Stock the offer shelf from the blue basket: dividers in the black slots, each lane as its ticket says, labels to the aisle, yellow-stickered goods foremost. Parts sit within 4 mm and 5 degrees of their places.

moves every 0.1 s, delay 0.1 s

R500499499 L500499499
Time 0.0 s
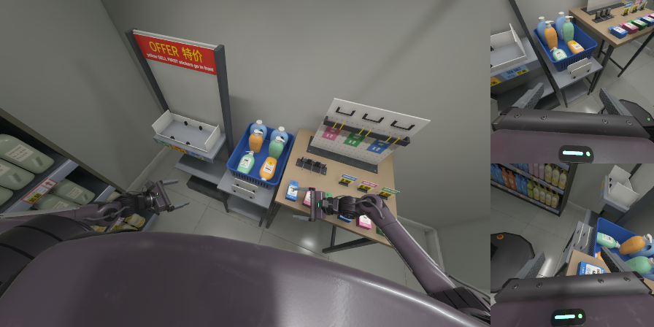C557 R556681315425559530508462592110e606605228 L430672325563559550556509418110e373562257

R501497498504498499500
R503493498510494497500
R505489497517489494500
R505487496524485490500
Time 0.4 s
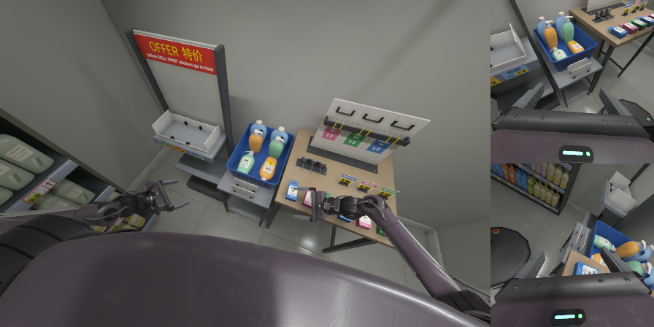C557 R557679314425558532497449586110e608603226 L430672325563559550556509418110e373562257

R504486495528482488500
R504486495530481487500
R503486496531481487500
R503487495530480486500
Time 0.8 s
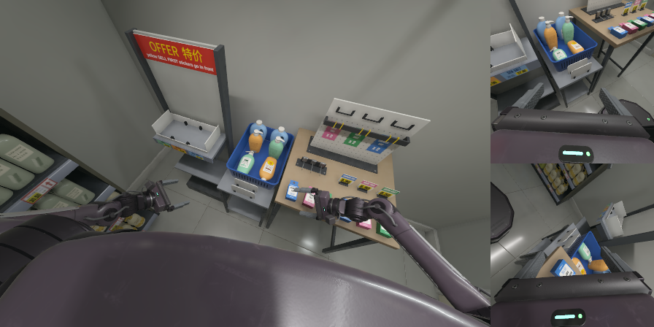C557 R559673313427557537463421550110e613597220 L430672326563559550556509418110e373562257

R503488496530480485500
R502488495530481485500
R501488495530481484500
R501488495530481484500
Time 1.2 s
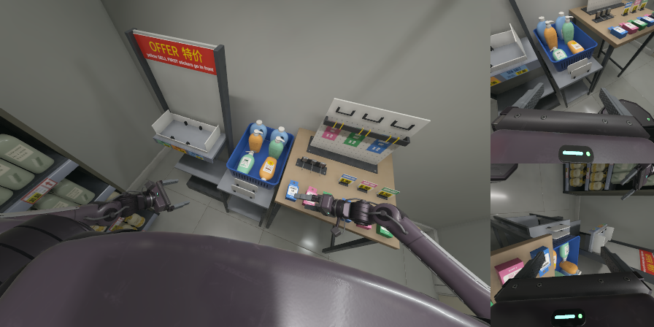C557 R560667311429557542436423496110e618590216 L430672326563559550556509418110e373562257

R502488495530481484500
R501488494529481483500
R500488494529482482500
R501487494529482482500
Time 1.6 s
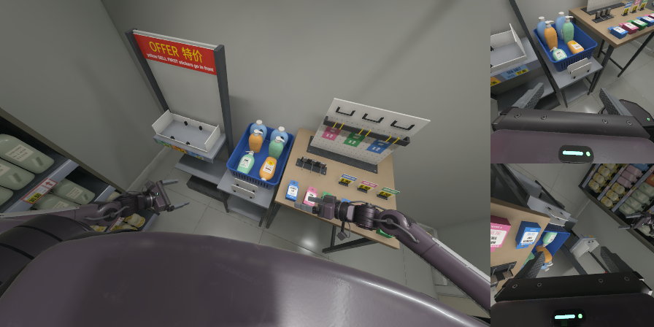C557 R560662309431555547428461442110e622582214 L430672326563559550556509418110e373562257

R500487493529482482500
R500488493529482481500
R500487493529482481500
R499486493529482481500
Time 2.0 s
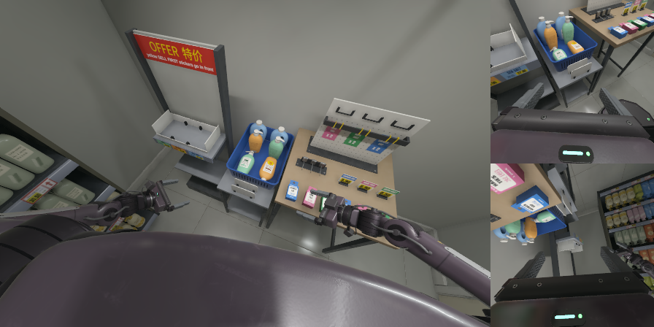C557 R560657306433553552442506419110e626574212 L430672326563559550556509418110e373562257

R498486492528483480500
R498486490528483479500
R497485489529483479500
R496484489529484479500
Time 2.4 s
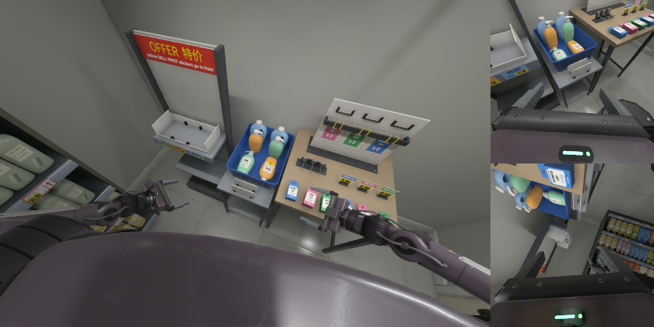C557 R559649302436550558479561424110e628564211 L430672326563559550556509418110e373562257

R494483487529485479500
R493481486529485479500
R491480484529485479500
R489479483530486479500
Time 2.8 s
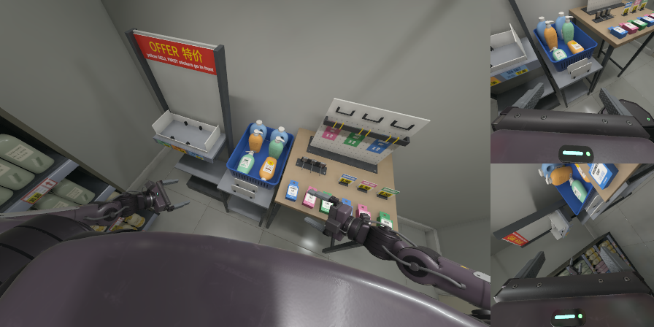C557 R556642297437545564514587453110e630553213 L430672326563559550556509418110e373562257

R486480482531488480500
R483480481531489480500
R480482482531490479500
R479486485531491478500
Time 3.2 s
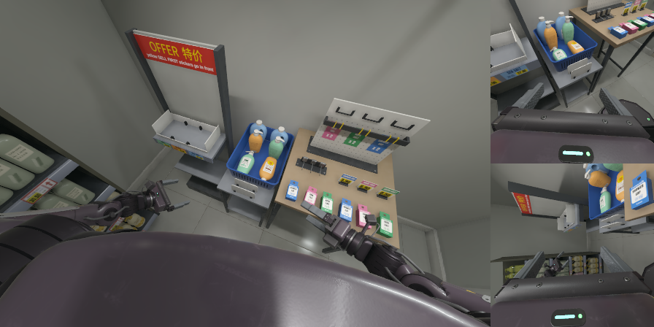C557 R547633289438532572552585507110e630551213 L430672326563559550556509418110e373562257

R479491490531493476500
R481496494530494475500
R484500497528494474500
R488502500527494473500
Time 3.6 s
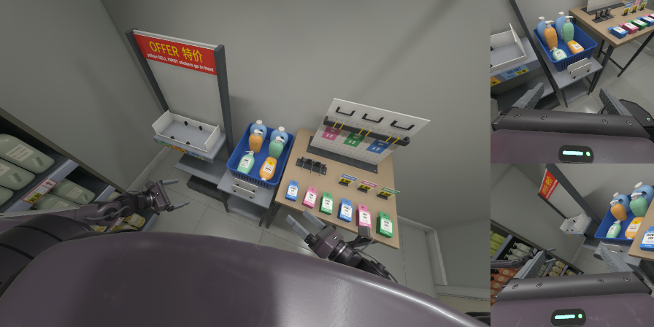C557 R539631287442522578576548544110e628562207 L430672326563559550556509418110e373562257

R491504502524496474500
R495504503520497476500
R497503501515498481500
R499503500511498487500
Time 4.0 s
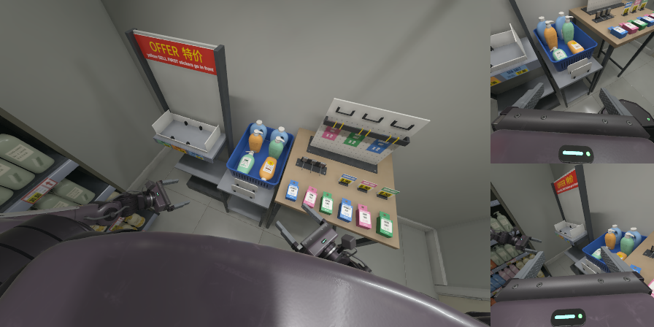C557 R537633288445518581583510554110e625570204 L430672326563559550556509418110e373562257

R500502500506499492500
R500501500503500496500
hold
hold
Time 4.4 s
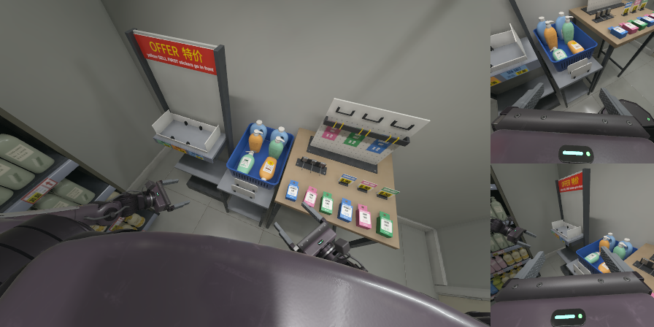C557 R537634289446517582583500555110e624572203 L430672326563559550556509418110e373562257

hold
hold
R501499498
R501499497
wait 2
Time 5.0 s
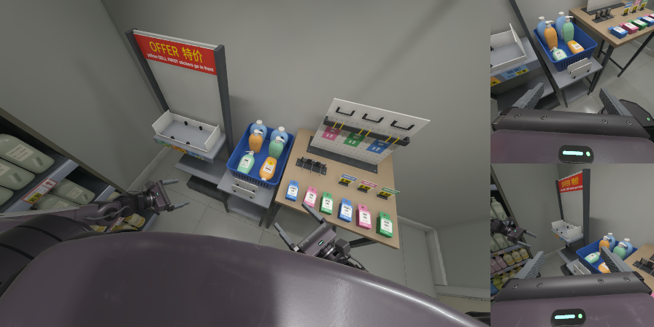C557 R537634288446517582583500555110e624572203 L430672326563559550556509418110e373562257

hold
B503502499
B512508495
B524516490
B534524485
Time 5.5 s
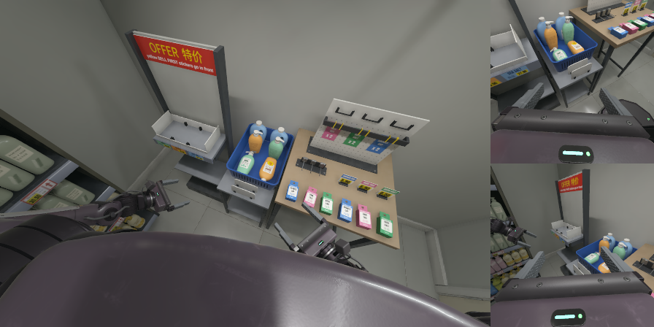C556 R536633289446517582583500555110e622572207 L430671327563559550556509418110e371563263

B542529482
B547532481
B549533480
B547531480
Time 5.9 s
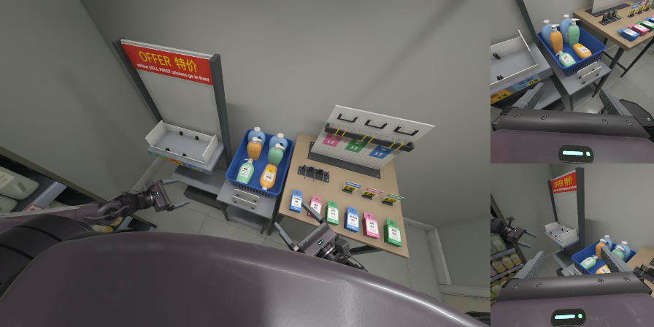C557 R537633288446518582583500555110e623572205 L430672326563559550556509418110e372562261

B542528482
B534523486
B524517490
B513509494
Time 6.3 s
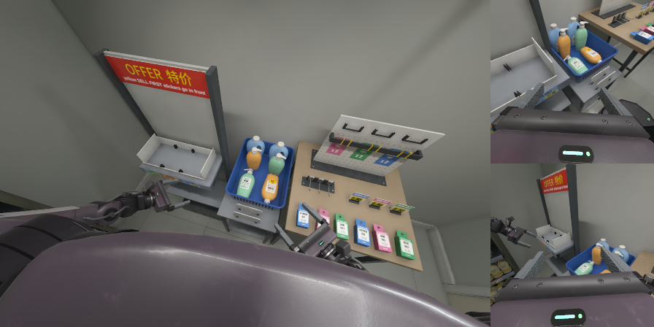C557 R537634287446518582583500555110e625571202 L431672325564559549556508418110e373562257

hold
L502497496
hold
hold
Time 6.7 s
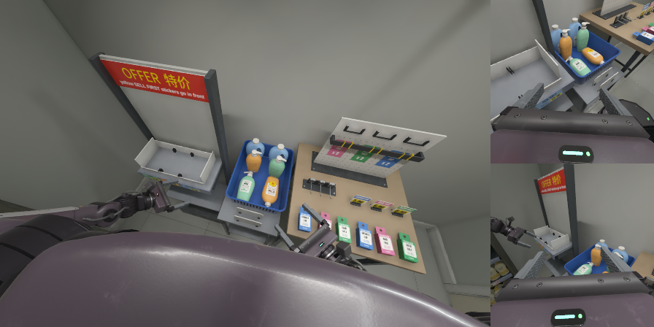C557 R537633288446517582583500555110e624571203 L431672325563559550556509418110e373562258

hold
hold
hold
R501499498
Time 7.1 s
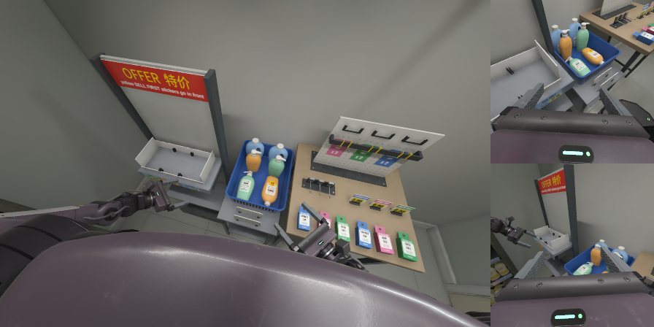C557 R537634288446518582583500555110e625572203 L431672326563559550556508418110e373562257

hold
hold
R501501499 L501500499
R500505500e500505500 L500504500e500506500
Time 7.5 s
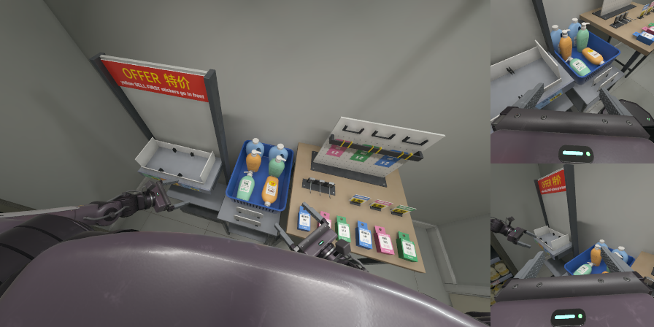C557 R537633288446517582583500555110e624571203 L430672326563559550556509418110e373563258

R500510500e500511500 L500510500e500511500
R500515499e500516500 L500516500e500517500
R500520498e499521500 L500520499e500522499
R501525498e498524499 L501524499e501526497
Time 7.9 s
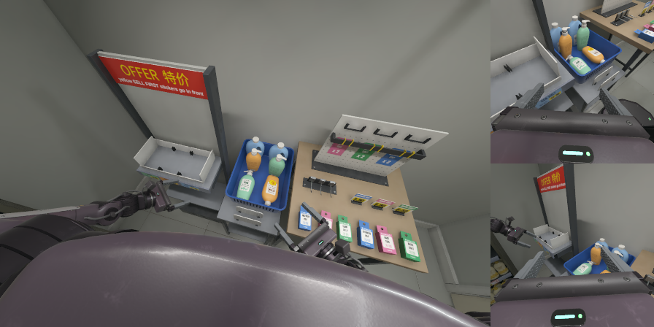C557 R537634288446518582583500555110e624572203 L430673326564559550556509418110e373563257

R501523499e499522499 L501522499e501524498
R500519499e500520500 L500519499e500520500
R500519499e500520500 L500519498e500519501
R501519499e500520500 L500519499e500520500
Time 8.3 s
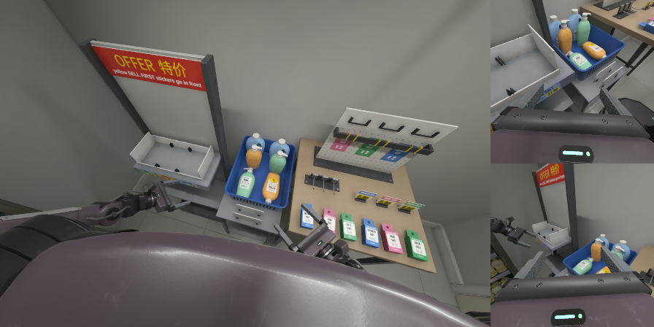C557 R537635288446517582583500555110e624574203 L430674326564559550556509418110e373566256

R501519499e500520500 L500519499e500520500
R501520499e500520501 L501520498e500521500
R500519499e500519501 L501517500e500519501
R500517499e500518500 L500516499e500517501
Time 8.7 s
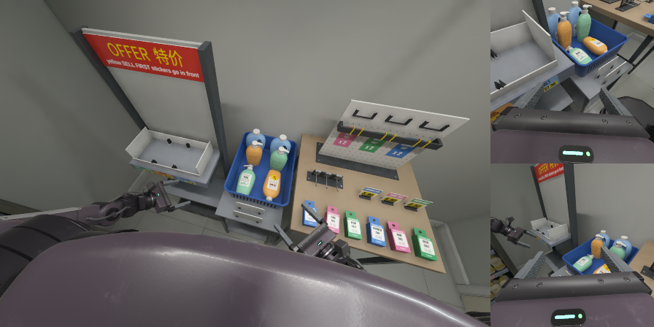C557 R537635289446517582583500555110e624574203 L431674326564559550556509418110e373566256

R501517499e500518500 L500517499e500518500
R501518498e501518500 L500518499e500519500
R500520499e500520500 L501520499e500521500
R500518499e500519500 L501518499e500519500
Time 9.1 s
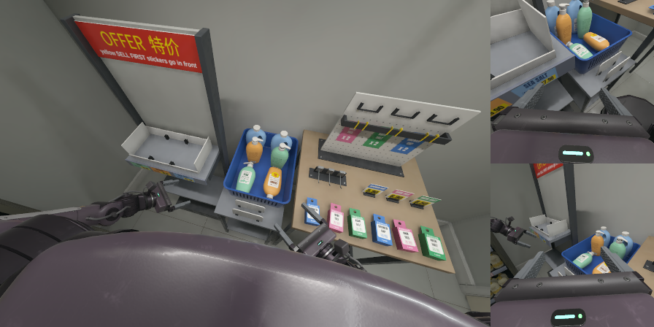C557 R537635288446517582583500555110e624574203 L430674326563559550556509418110e373566256

R500518499e500519500 L500518499e500519500
R501518499e500519500 L500518499e500519500
R501516499e501517501 L500515499e499515502
R500510499e502512502 L500509499e499509504
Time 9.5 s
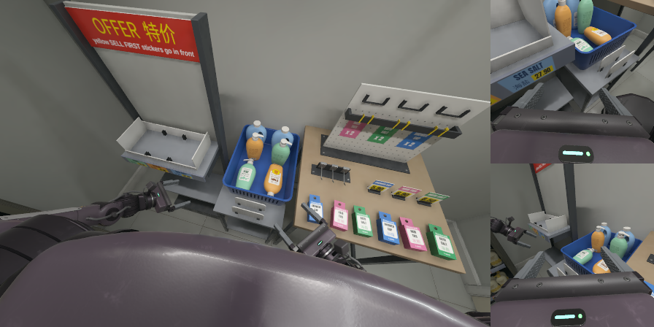C557 R537635288446517582583500555110e624572203 L430673326563559550556509418110e373564257

R500504499 L501503500e499503502
Le500501501
hold
hold
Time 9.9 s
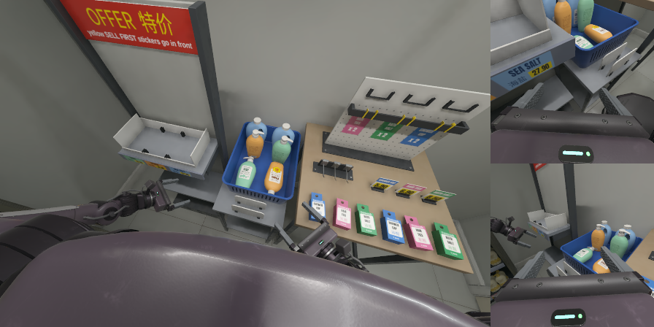C557 R537633288446517582583500555110e624571203 L430672326563559550556509418110e373562258

hold
L507494494500504500500
L516487489499509500460
L530485486498511500460
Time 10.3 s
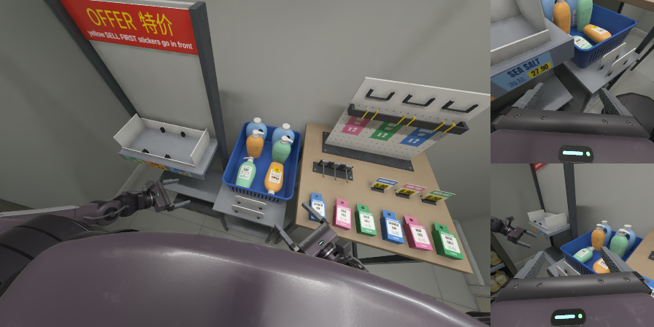C557 R537633288446517582583500555110e625571203 L433670325566559547553508415110e373559260

L543486485498512501460
L553488484498512501500
L558489484498512502500
L560492486497512503460
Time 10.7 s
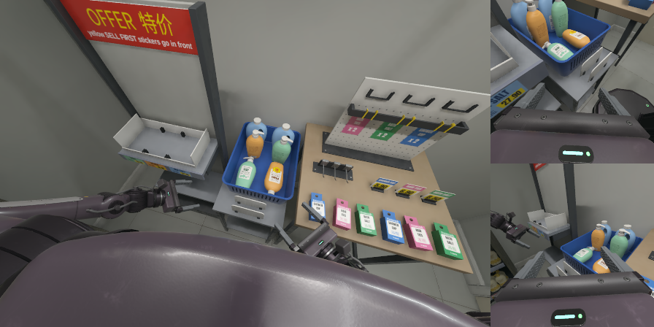C557 R537633288446517582583500555110e624571203 L453664318572562532537506407092e373561260

L560496490496513505460
L560503493496515508460
L558511496496517512460
L555518496496519515473
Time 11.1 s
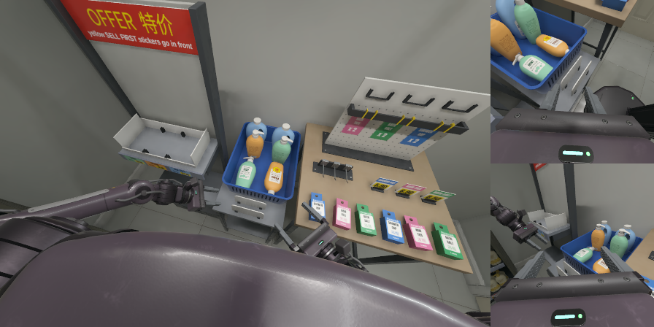C557 R537633289446517582583500555110e624571204 L480665314570570514516504401034e382586262

L550523495497521517500
L539525495499521515500
L527524495500519511500
L515519495500514507500
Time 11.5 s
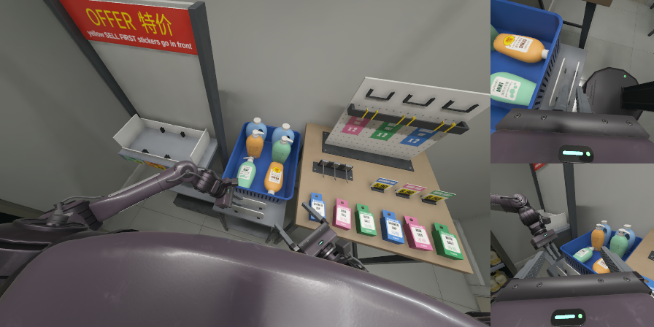C557 R536634288446517582583500555110e624571203 L500677312551585490480501402014e404603278

L506513496500508503500
L501507497500504501500
L500503499
hold
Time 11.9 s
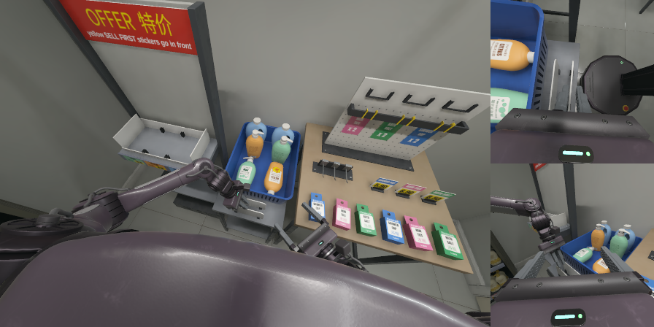C557 R537633288446517582583500555110e624571203 L502680311548587486472500404014e408604281

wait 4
L499499499
hold
L499500499
L499500499
hold
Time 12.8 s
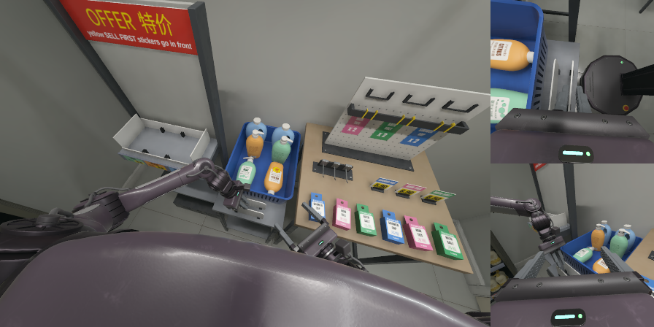C557 R537634288446517582583500555110e624571203 L502681311548587486473500404014e408604281

L500501499
L502509499
L504518498500501499500
L505523498
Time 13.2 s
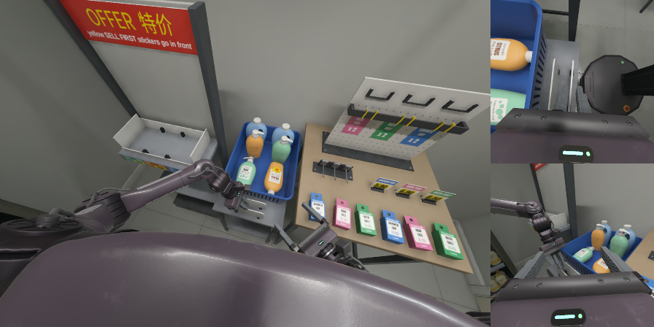C557 R537634288446517582583500555110e624571203 L503685311548587486472500404014e410605281

L505524499
L503524499e508502505
L500523499e506498509
L499519500e505497509
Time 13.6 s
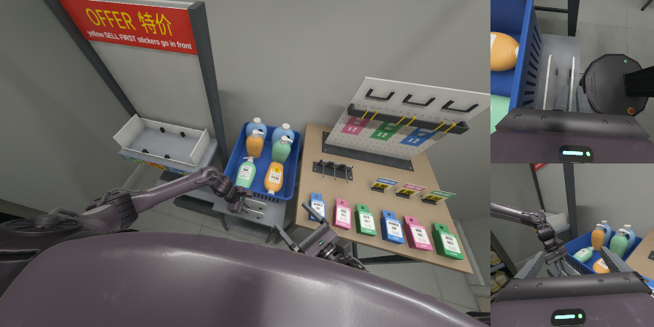C557 R537633288446517582583500555110e624571203 L505696311548586486472500404014e414607283

L499516500e505497508
L499509500e503498505
hold
hold
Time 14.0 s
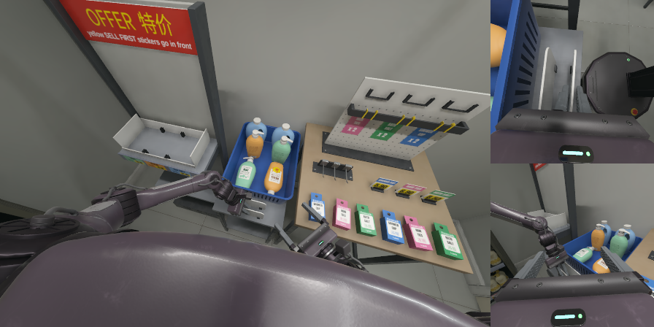C557 R537634288446517582583500555110e624571203 L505700311548586486472500404014e415606285

L499499499501500500486
hold
L499500499500500500500
hold
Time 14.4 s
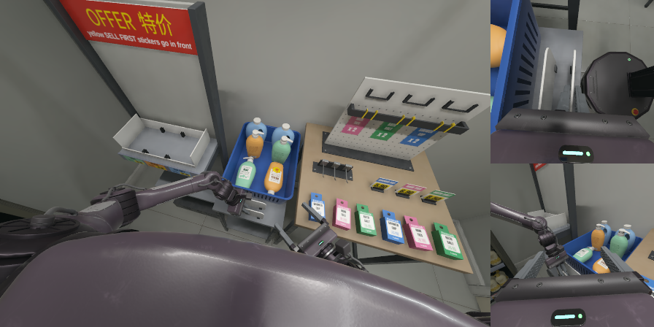C557 R537634288446517582583500555110e624571203 L505700311548586486472501404004e415606285

hold
hold
L499489500500498500500e494495504
L497478501500495500500e486489505
L494466502500493500500e479485501
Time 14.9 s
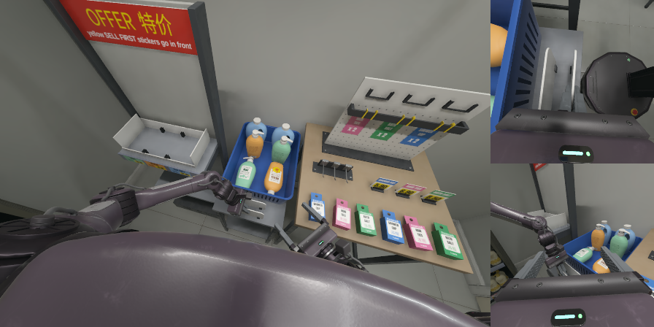C557 R537633288446517582583500555110e624571203 L505697311548587487474500403003e412603286

L489456502500490500500
L480453503500489499500
L472455505500491499500
L465459506500492500500
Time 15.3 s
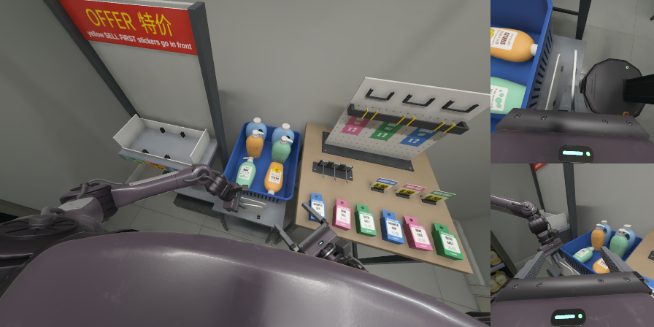C557 R537634288446517582583500555110e624571203 L498679313550586495488501401003e398594283

L461463507499493500500
L458467509499495500500
L455471510500495500500
L454474511500495499500e475465483
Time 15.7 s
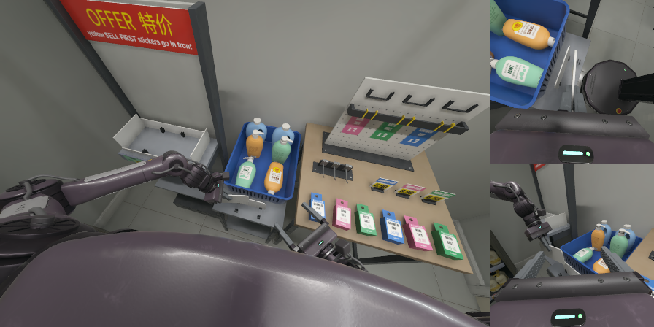C557 R537634288446517582583500555110e624571203 L477661317550587500499500400003e384578277

L453476511500496499500
L452478512500497500500
L452478513500496500500
L453478515500496500500
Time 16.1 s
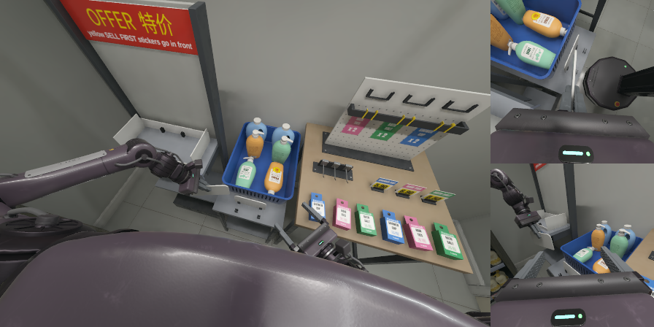C557 R537634288446517582583500555110e624571203 L459652322551586502504500400003e375561270

L453479517500496500500
L453479519500495500500
L454479521500493500500
L455480523500492501500
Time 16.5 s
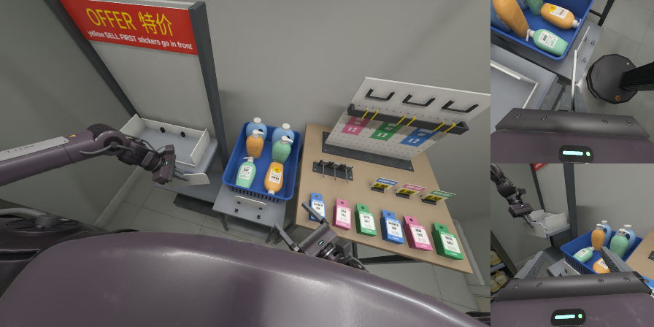C557 R537634288446517582583500555110e624571203 L438643331550586506512500401003e373548265

L457481525500491501500
L457481528500489500500
L458483531501486500500
L461485533501483500500
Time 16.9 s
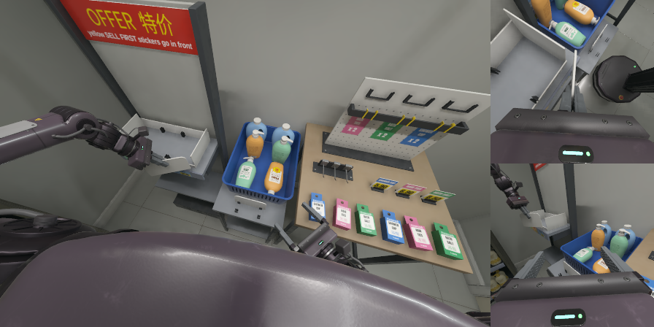C557 R537634288446517582583500555110e624571203 L418635343549586514528500404003e373545264

L464487535500480500500
L468491534500479500500
L472493532500479501500
L475494531500479501500
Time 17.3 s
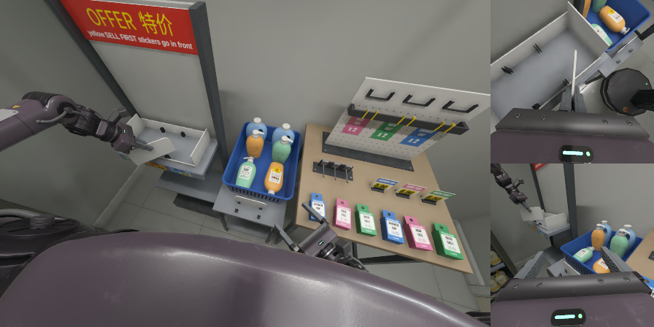C557 R537634288446518582583500555110e624571203 L402630359543586528555500417003e374550267

L478496530500479500500
L480497529500479500500
L481498529500479501500
L483500527501479501500
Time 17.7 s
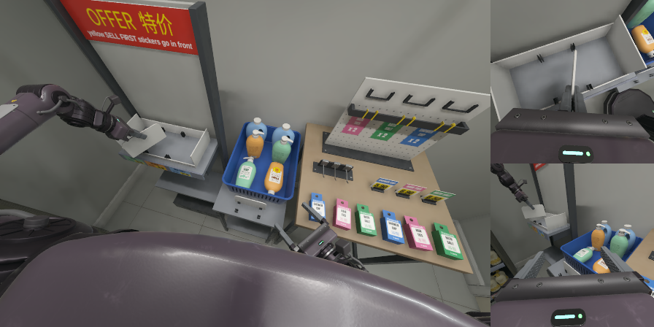C557 R537634288446518582583500555110e624571203 L392629373531586539579499439003e376558273

L486503526501480501500
L489505522500482501500
L492506518500486500500
L496506512501490500500
